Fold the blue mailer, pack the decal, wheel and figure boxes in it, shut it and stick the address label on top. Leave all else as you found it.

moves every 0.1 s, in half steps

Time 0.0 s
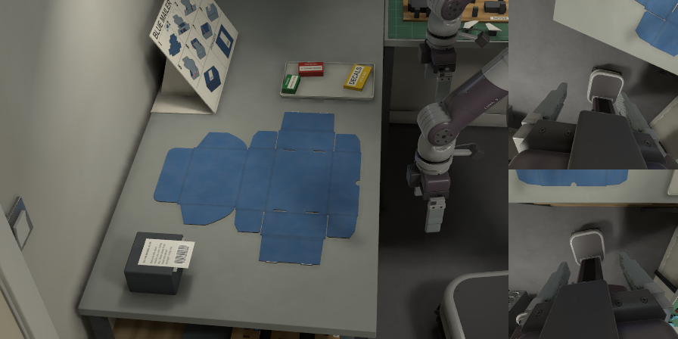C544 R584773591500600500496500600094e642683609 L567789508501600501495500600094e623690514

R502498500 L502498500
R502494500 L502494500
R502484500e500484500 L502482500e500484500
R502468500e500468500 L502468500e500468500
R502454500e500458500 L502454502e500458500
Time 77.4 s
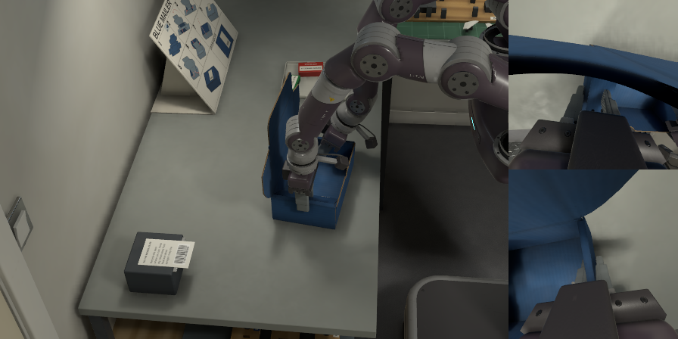C544 R515832604454588513529500596014e558715598 L506823550502600506527494596032e541706535

L492542503485498519500
L490542505502500528495
L486542505511500535500
R498510498500498504500 L483550507513500535500
L483538509513500537500
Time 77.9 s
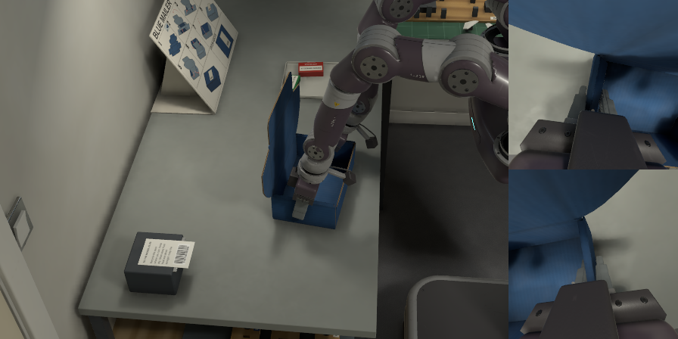C544 R515832604454588513529501596014e558715598 L502830550476597507527499596027e542709538

L485520507511500537500
L490514505509500535500
L490510505508500529500
L492506501505498518500
L496502498501498508490
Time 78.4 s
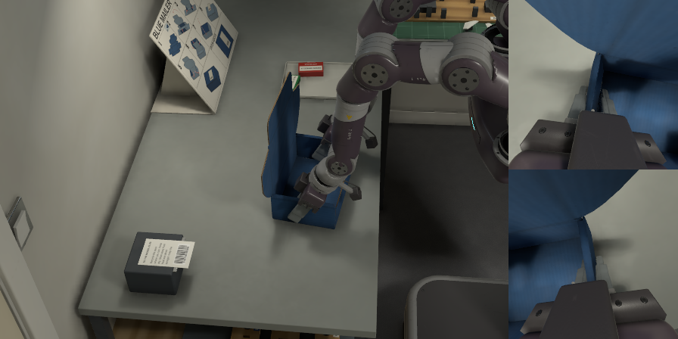C544 R515832604454588513529501596014e558714598 L500832550454588513527500596026e542713538

hold
hold
hold
hold
hold
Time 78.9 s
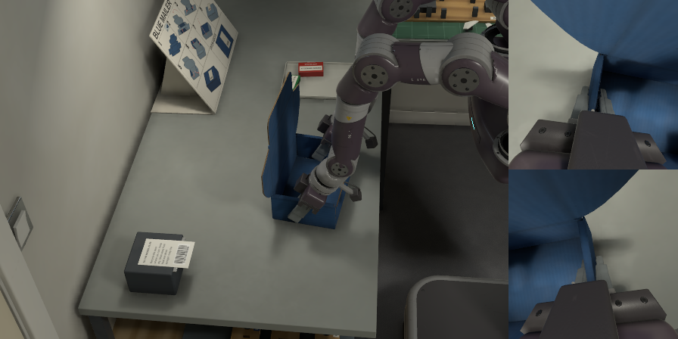C544 R515832604454588513529500596014e558714598 L500832550453587513527500596020e542713537

L500502502498500502490
hold
hold
hold
hold
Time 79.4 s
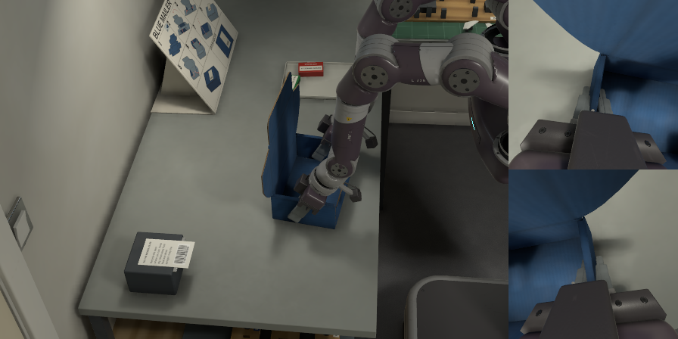C544 R515832604454588513529501596014e558714599 L500832549453587513527499596016e542713537

L502498504
L502496504498500502490
hold
L502498506
hold
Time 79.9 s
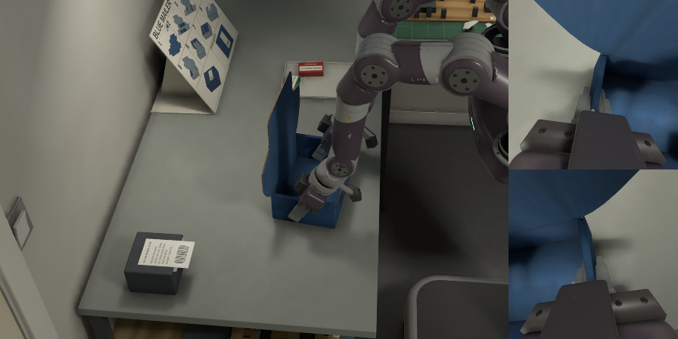C544 R515832604454588513528501596014e558714599 L499832549453587513527500596014e542713537

L502498506500500500504
Le493500510
hold
hold
L502500506
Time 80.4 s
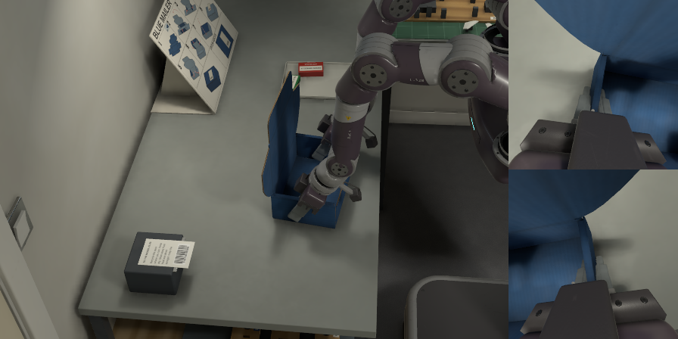C544 R515832604454588513528501596014e558714599 L499831549453587513527500596014e542713537

hold
R498510498
R500510500 L500502500
R502510504 L498504496
L498508496
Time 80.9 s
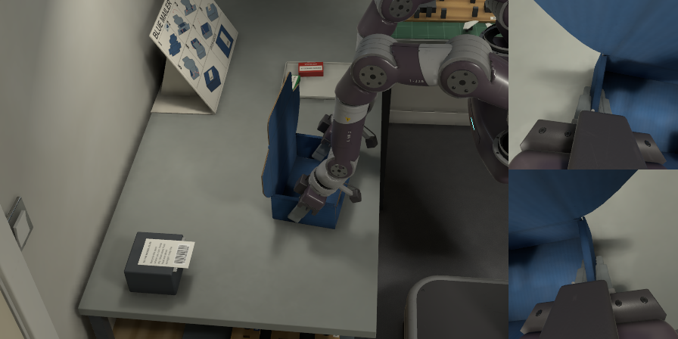C544 R515832604454588513528501596013e558714599 L499832549453587514527500596013e541713537

L498510496
L498514496
L498516496498498500507
hold
L498516496
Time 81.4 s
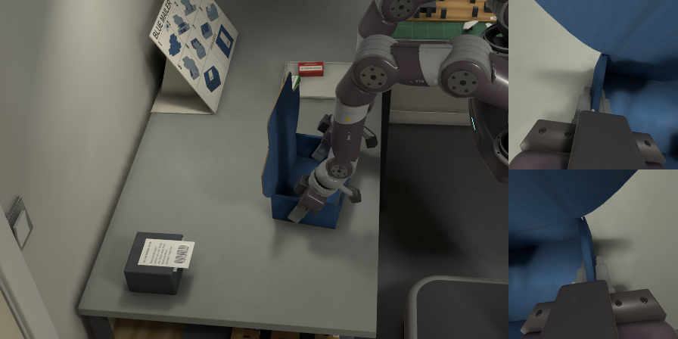C544 R515832604454588513528501596013e558715599 L499832549453587513527500596013e541714537

L498520496
L498524496
L498528496
L498530496
L498530496500500502500
